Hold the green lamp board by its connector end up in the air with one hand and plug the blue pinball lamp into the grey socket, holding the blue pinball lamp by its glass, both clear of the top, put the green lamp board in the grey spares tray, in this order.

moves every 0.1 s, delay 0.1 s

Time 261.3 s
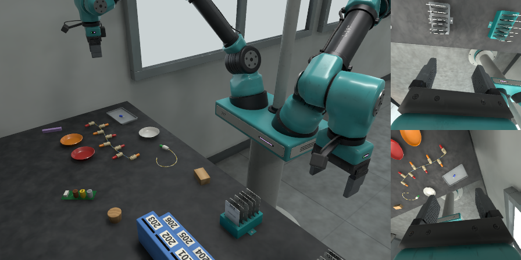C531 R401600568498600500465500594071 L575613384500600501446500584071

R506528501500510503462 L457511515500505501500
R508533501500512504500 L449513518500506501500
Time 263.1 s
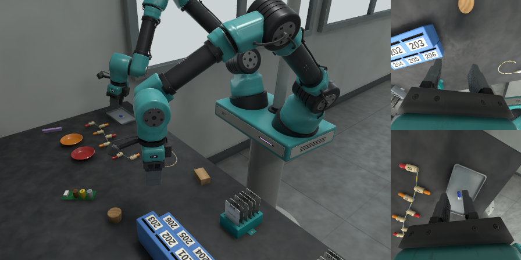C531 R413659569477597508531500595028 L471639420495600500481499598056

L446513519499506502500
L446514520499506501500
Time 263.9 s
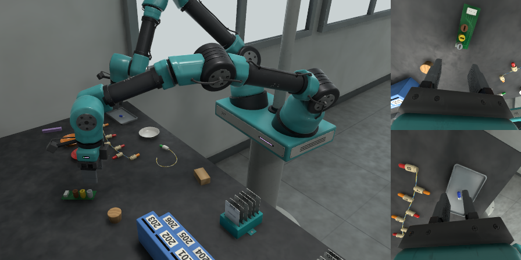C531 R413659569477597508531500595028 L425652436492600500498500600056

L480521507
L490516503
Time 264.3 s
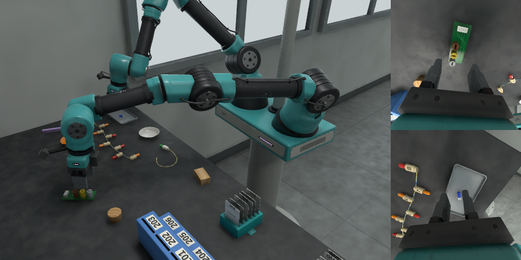C531 R413659569477597508531500595028 L418659439492600500500500600056

hold
hold
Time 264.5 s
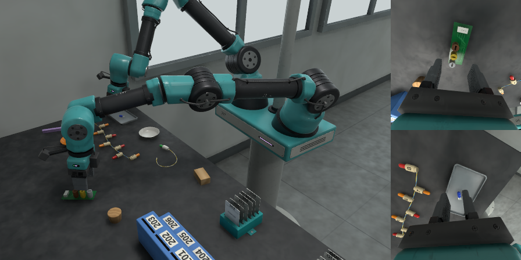C531 R413659569477597508531500595028 L418660439492600500500500600056

hold
L500500500500501500500
hold
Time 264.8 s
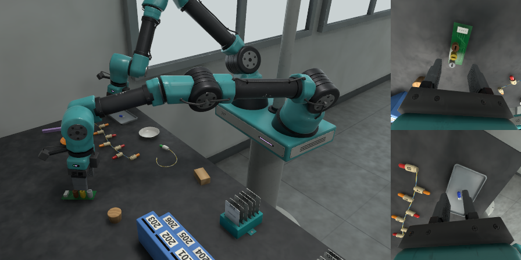C531 R413659569477597508531500595028 L418660439491600500500500600056

hold
R500503501500500500490 L502503500500500499494
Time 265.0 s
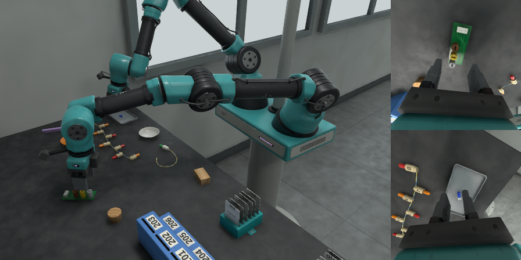C531 R413659569477597508531500595028 L418660439491600500501500600056

R500507501500501500500 L504507500500500498500
R500512501 L506513500500500497500
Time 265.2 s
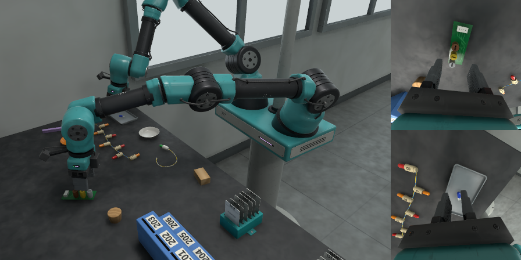C531 R413660569477597508531500595019 L419661439493600500501500600051

R500516502 L507518501500500495500
R500518502500501500500 L507521501500500495500
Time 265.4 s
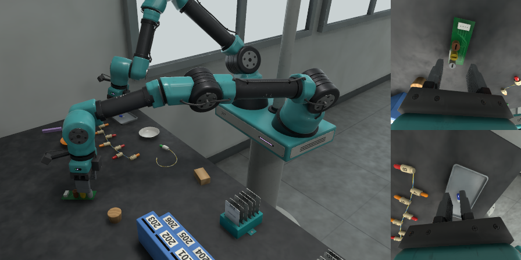C531 R413663569477597508532500595018 L420664439495600500501500600050

R500518501 L506521501500500497500
R500514501 L504518500500500498500
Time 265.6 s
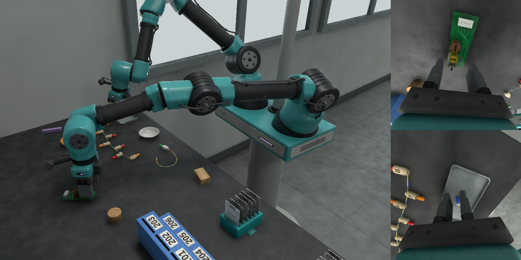C531 R413667570477597508532500595018 L422669439499600500501500600050

R501511501 L502513500
R500507500 L501509500
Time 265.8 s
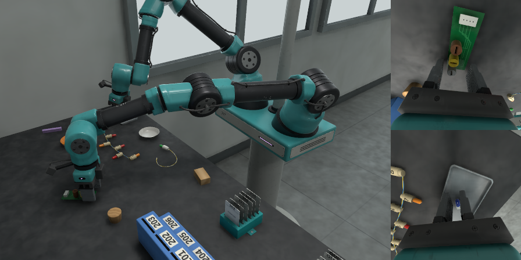C531 R413670570477597508533500595018 L422673439500600500501500600050

R500504500 L500504500
R500502500
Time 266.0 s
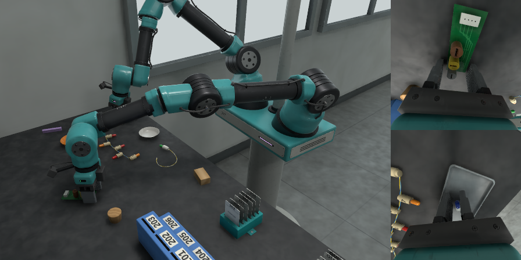C531 R413671570477597508532500595018 L422674439500600500501500600050

L500501500
hold
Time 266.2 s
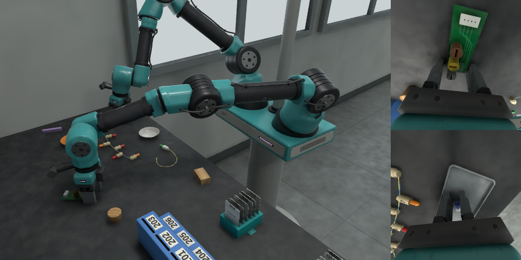C531 R413671570477597508533500595018 L422674439500600500501500600050

R500500500500500500489 L500500500500500500460
L500500500500500500460
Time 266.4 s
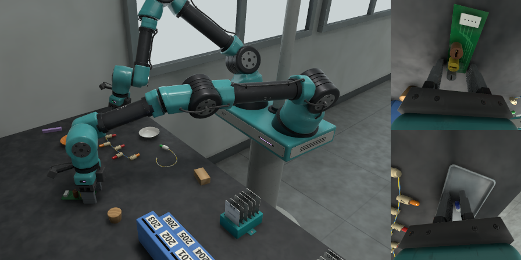C531 R413671570477597508532500595017 L422675439500600500501500600050

L500500500500500500460
L500500500500500500460
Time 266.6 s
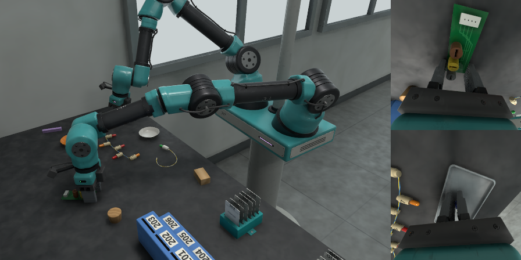C531 R413671570477597508533500595009 L422675439500600500501500600040

hold
R500500500500500500497
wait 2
L501500501
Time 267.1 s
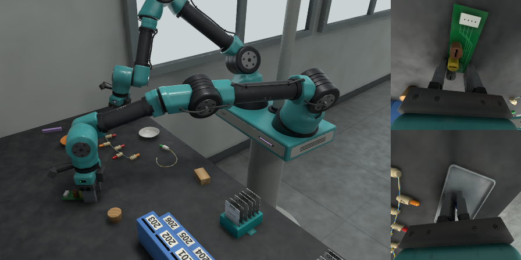C531 R413671570477597508533500595008 L422675439500600500501500600039

L503500501
L507499503
